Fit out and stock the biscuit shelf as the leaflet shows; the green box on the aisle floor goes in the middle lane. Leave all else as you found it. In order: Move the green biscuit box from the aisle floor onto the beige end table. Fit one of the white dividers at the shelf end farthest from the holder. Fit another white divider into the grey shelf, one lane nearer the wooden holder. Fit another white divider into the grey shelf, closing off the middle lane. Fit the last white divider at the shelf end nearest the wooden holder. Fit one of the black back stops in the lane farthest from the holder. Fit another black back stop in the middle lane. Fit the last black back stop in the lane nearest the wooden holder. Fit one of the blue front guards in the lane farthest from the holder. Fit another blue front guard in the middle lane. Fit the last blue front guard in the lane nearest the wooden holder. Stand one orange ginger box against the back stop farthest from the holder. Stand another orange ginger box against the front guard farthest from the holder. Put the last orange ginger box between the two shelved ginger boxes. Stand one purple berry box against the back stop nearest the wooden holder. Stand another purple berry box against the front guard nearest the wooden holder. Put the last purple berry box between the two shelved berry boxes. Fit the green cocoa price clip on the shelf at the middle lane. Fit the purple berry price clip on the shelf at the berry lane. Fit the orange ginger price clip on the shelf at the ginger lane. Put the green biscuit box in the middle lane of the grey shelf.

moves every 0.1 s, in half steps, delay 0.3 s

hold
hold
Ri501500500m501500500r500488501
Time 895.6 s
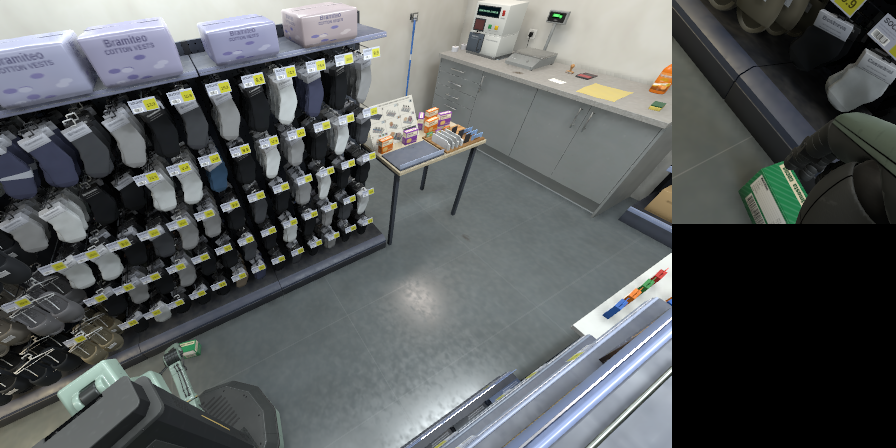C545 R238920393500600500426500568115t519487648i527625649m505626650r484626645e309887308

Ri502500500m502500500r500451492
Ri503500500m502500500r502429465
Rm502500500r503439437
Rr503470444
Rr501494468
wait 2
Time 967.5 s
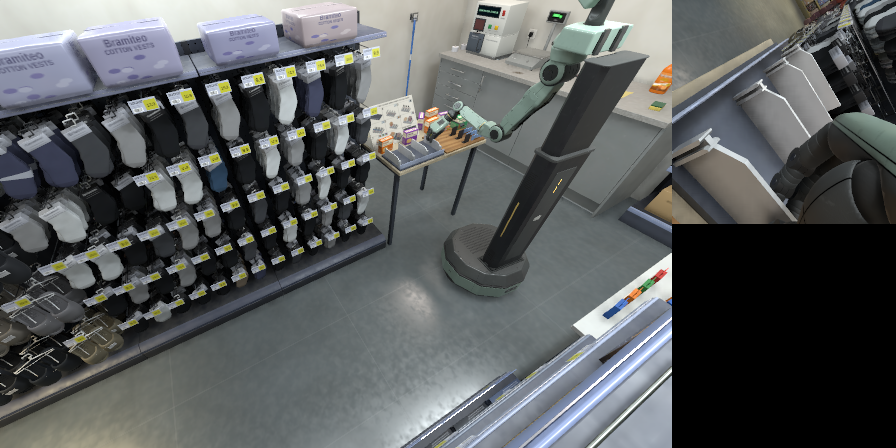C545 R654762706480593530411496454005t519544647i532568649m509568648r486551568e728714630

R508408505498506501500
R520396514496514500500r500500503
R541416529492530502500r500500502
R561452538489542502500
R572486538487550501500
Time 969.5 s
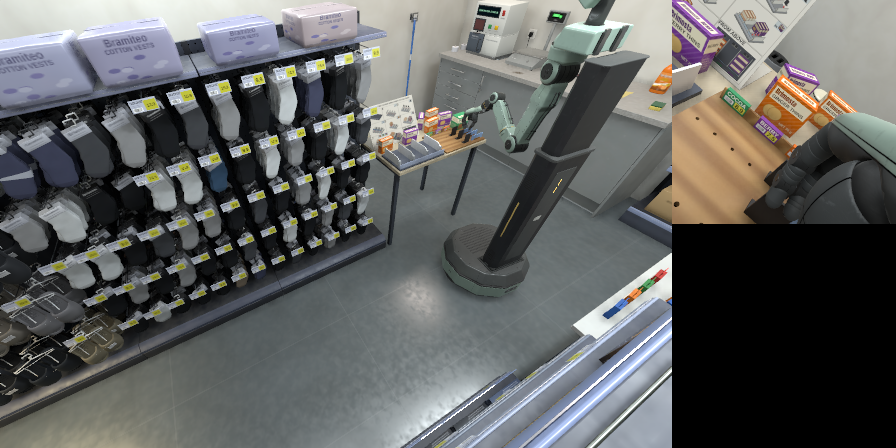C545 R717744711499600502448498585015t520539648i531573650m508573649r486548580e744721608

R500518500
R500504500
hold
hold
R500526500
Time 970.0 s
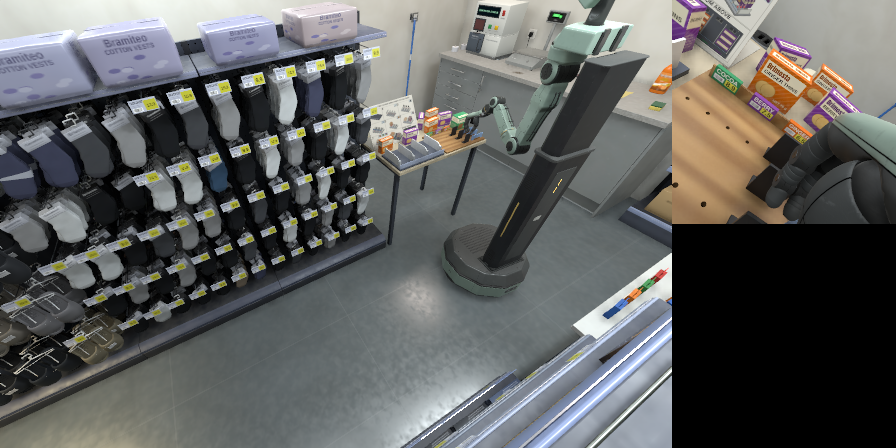C545 R720750710500600500454500589015t520539648i531573650m508573649r486548580e744722605

R500550500t500501500i500498500m500499500
R500546500t500504500i500495500m500496500
R500526500i500495500
R499512498t500504500i500494500m500495500
Rt500504500i500494500m500495500
Ri500494500m500495500
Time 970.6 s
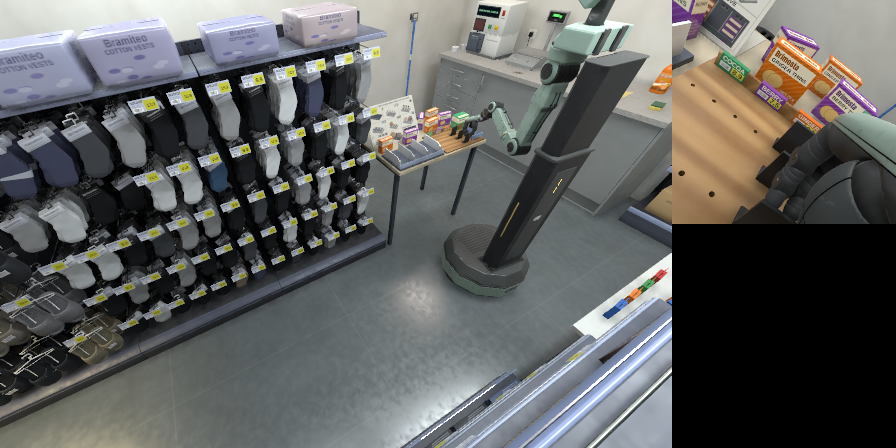C545 R720758710500600500454500589011t520541648i531570650m508571650r486548580e745722602

Rt500504500m500495500
Rt500501500i500498499m499500500
Rt501510497i499495498m499497498r500500498
R500496500t502520493i498491496m499493496r500500496
R500480500t503525490i497487495m499489494
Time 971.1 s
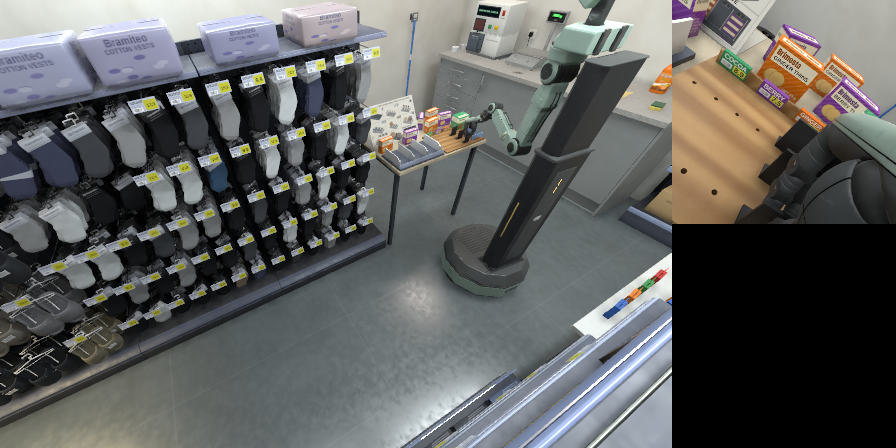C545 R720759710500600500454500589001t520544649i531564651m508565650r486548580e745722602

R496458500r500500496
R468438494t503524490i496486494m499488494r500500497
R433430487r500500497
R400444481500500500500r500501497
R380464479r500501497
R373478476501500502500
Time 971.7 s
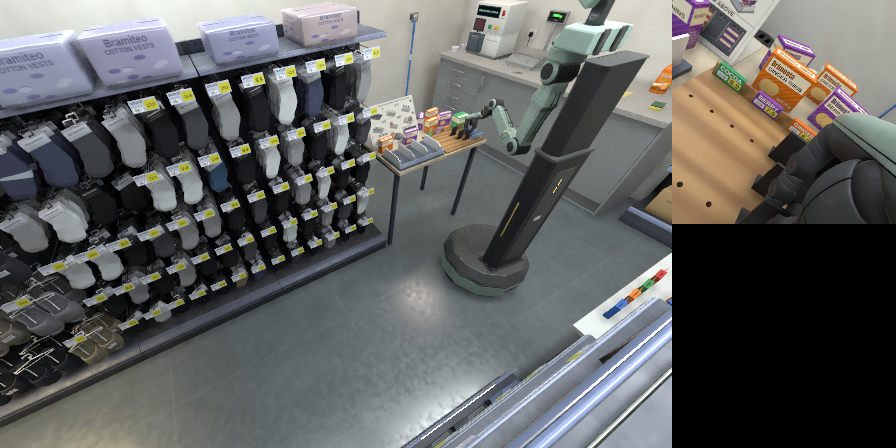C545 R717751709500600500454500589000t520547648i531563650m508565649r486548574e744722604

R371482476r500501497
R371484476
R372484475
R372484475502498503500r500501498
R373484476
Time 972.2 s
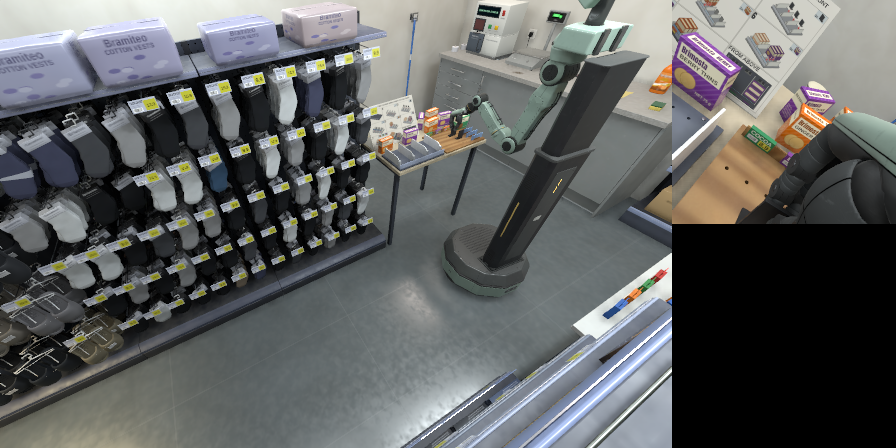C545 R685741704500600501455499589000t519547648i530563650m508565649r486550570e738721609

R372484477
R372484477501500502500
R372484475
R372484475
R372484475502500503500
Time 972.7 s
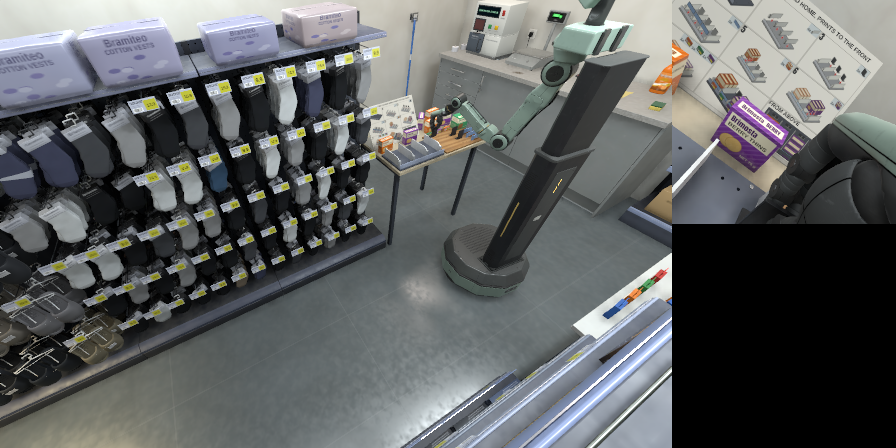C545 R650737697499600502454498589000t519547648i530563650m508565649r486551567e723717616

R373484476
R373492476
R376502477502498503500
R393528481
R411550484
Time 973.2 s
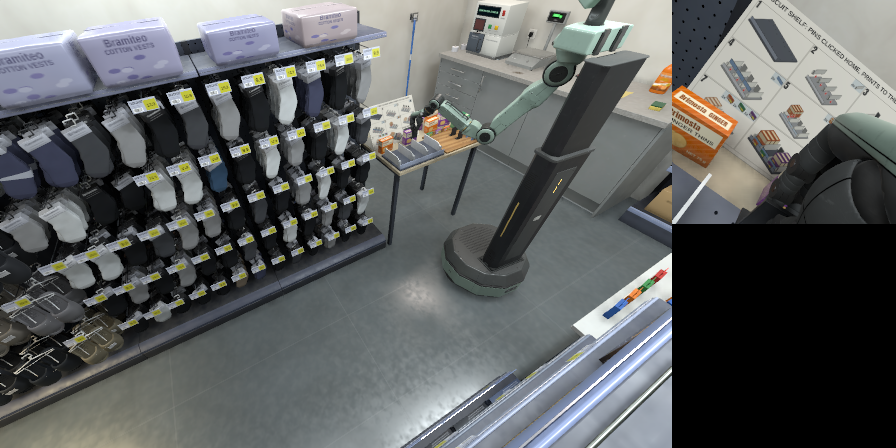C545 R614733690499600503455497589000t519547648i530563650m508565649r486551567e701708621

R434570488
R459586494
R480584498
R494556501
R502528503
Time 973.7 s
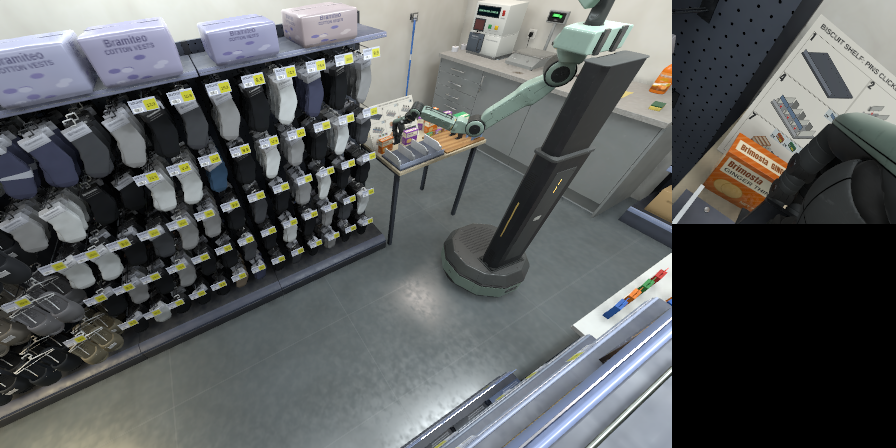C545 R586742685498600504454496589000t519547648i530563650m508565649r486551567e683696622

hold
R504502502
hold
hold
hold
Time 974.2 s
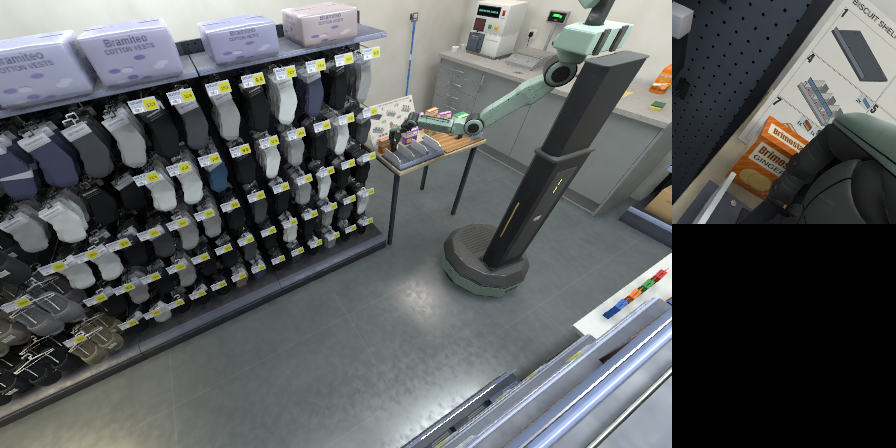C545 R583755684498600504454495589000t519547648i530563650m508565649r486551567e681695622

R501506502498506501500
R500512504497510502500
R499514503
R501512502500502500500
R500512500
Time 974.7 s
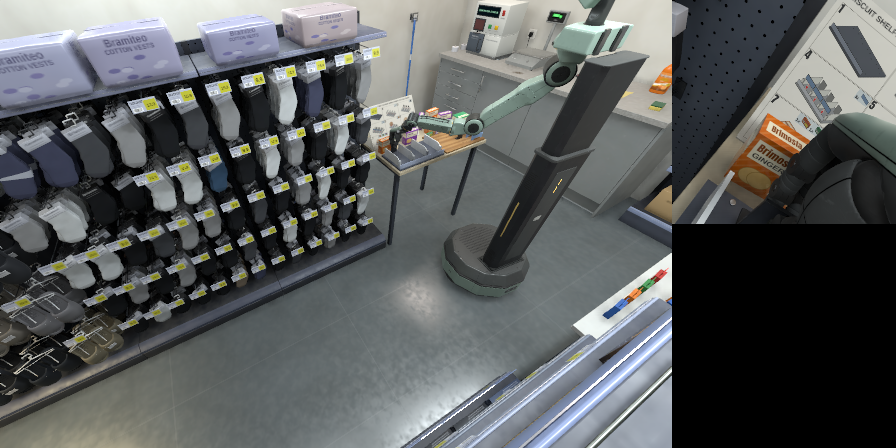C545 R584756684497600503457496590000t519547648i530563650m508565649r486551567e681695622

R500510500
R500506500
hold
hold
R503510501t503528487i496484493m499487493r500501500
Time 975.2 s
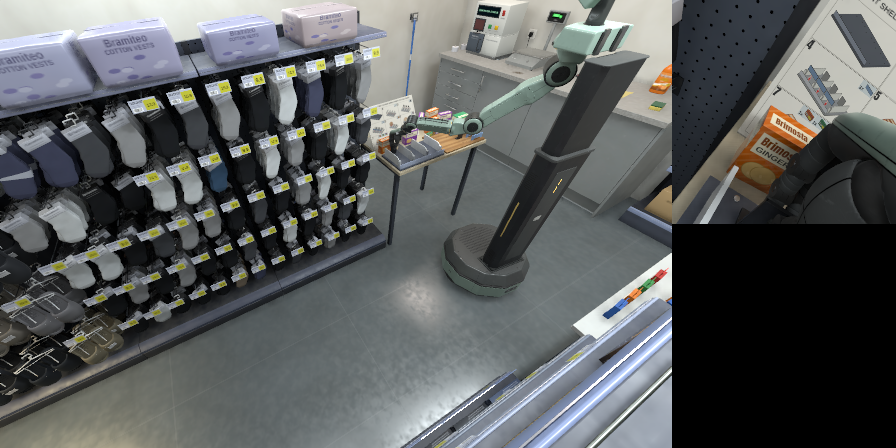C545 R584759685497600503458496591000t519547648i530563650m508565649r486551567e680693622

R502520499t506542477i494476489m498480489
R503534501t507545474i494475487m498479487
R503546501
R504550500t507546474m497479488
hold
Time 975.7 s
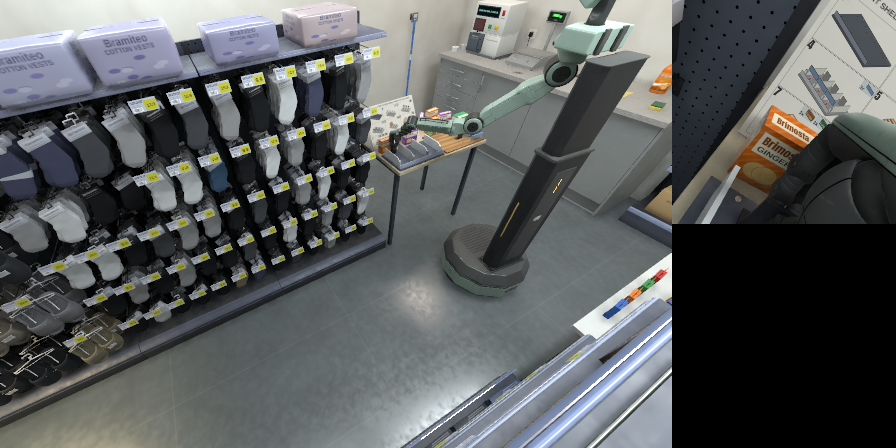C545 R583760685496600504458495591000t519547648i531563650m509564649r486552567e680693622

R503532501
R503516501t505536483i495482492m498484492
R503506501t501513495i498494497m500494497
R503500501t499500500i499500500m499500500
R502498499t499500500i499500500
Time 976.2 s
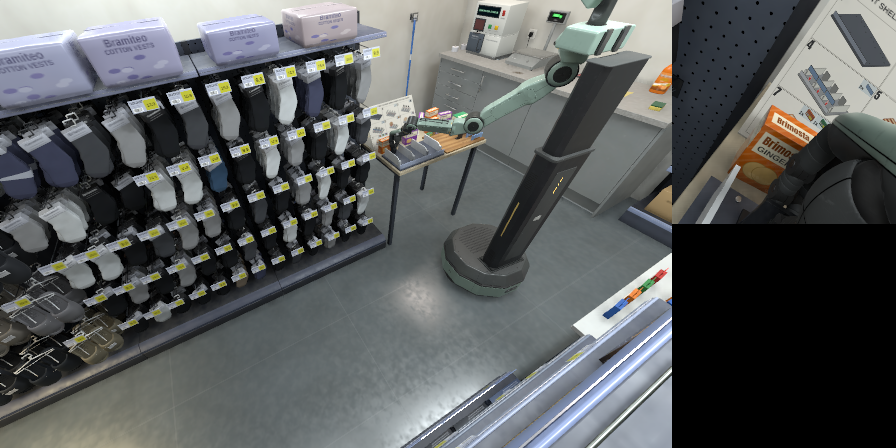C545 R583760685496600504458495591000t519547648i531562650m508563649r486552567e680693623

Rt499500500i499500500m499500499
Rt499500499i500500499m499500499
Rt499498499i500502499m500502499
Rt499494499i500509499m499507499r500498503
R500490500t500493500i500510499m500508500r500497507
R500470500t500496501i500507500m500506501r500497508
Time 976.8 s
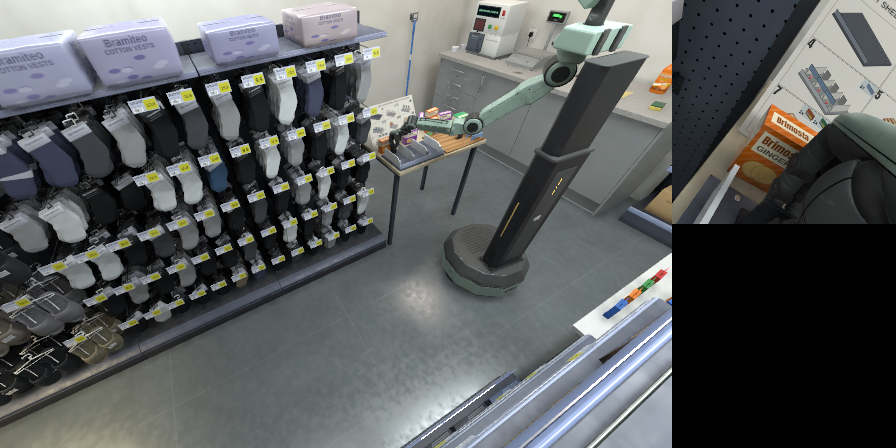C545 R584760685497600503458496591002t520544648i531564650m509566649r486552567e680694622

R500446500t501500501m500502501r500498508
R503422501i500499501m500500501r500500506
R520418506r500500504
R554438516
R586464525
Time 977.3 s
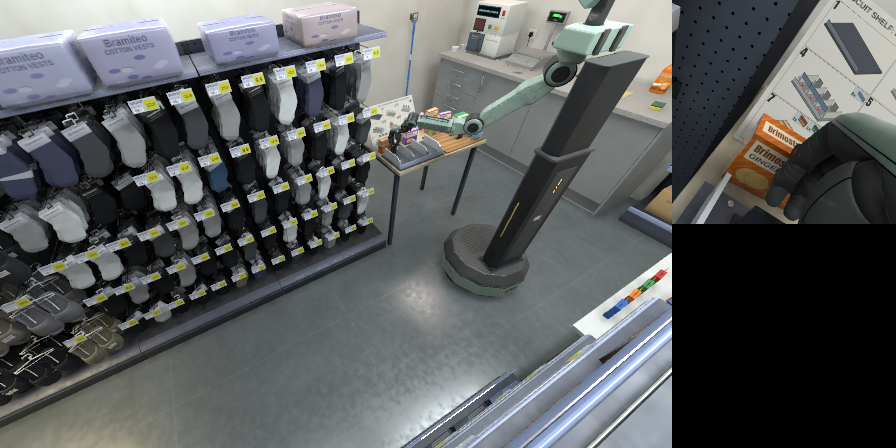C545 R584753685497600503458496591017t519538648i531574649m508574649r486548576e681694622

R610482534499498498500
R624494539
R630502540498500497500
R627502540498500497500
R627502540
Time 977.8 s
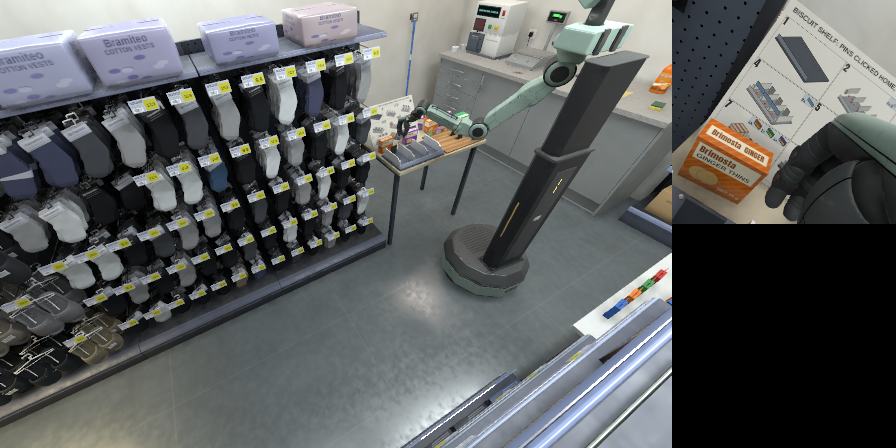C545 R600738690496600503458495590014t520539648i531573650m508573650r486548579e693703622

R630502540499498498500
R629502539498498497500
R627500540
R627500540
R627500540499500498500
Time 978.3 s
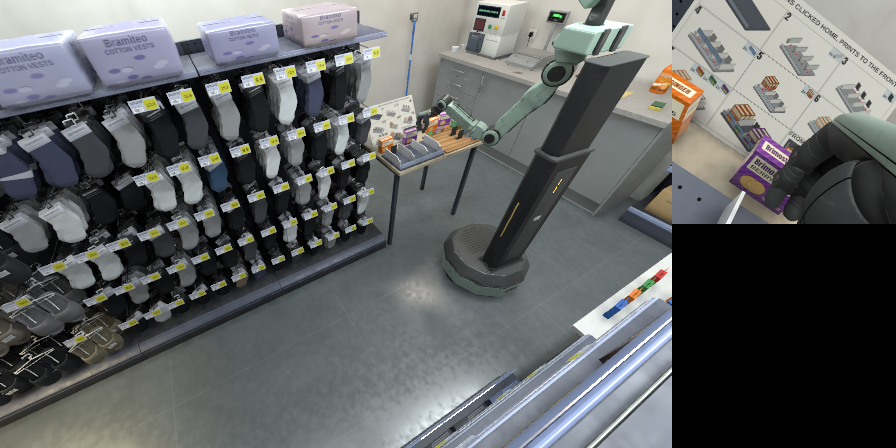C545 R635738701497600502457497590014t520539648i531573650m508573650r486548579e714714621

R627500540499498498500
R627500540
R626502538498500497500
R624500539
R624502539
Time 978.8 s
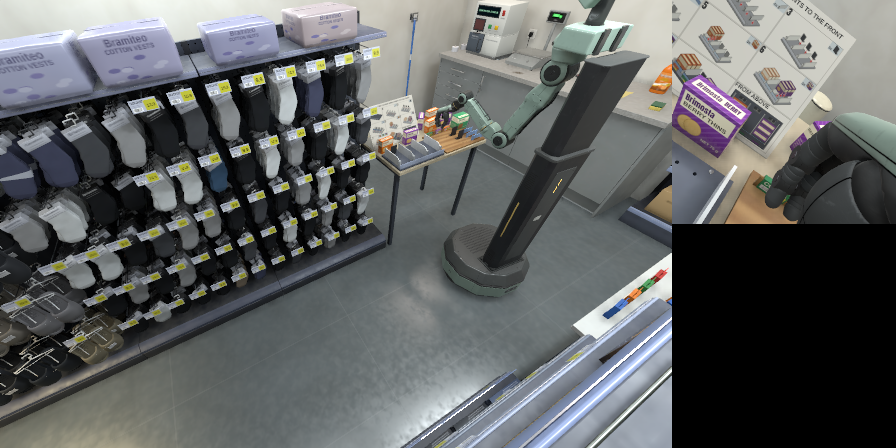C545 R670738712498600501455498589014t520539648i531573650m508573650r486548579e730718619

R616512537501498497500
R591534527
R560550517
R529554508
R507544503
